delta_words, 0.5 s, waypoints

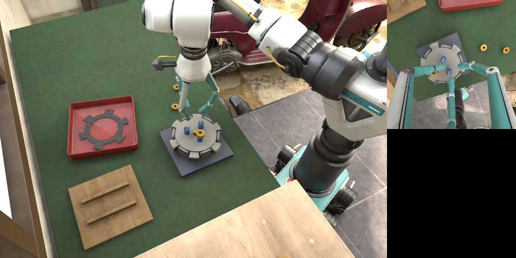R 7 654 540, 0 100 -1, 43 1 90, 35, tips 0 -24 200, 21 12 199, -20 12 199. Camera 787, 1 81 59, 100 -2 0

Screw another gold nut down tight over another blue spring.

R left 38 down 7 away 82 ccw 45 tipleft 1 open 1t500500500i500500500m500500500
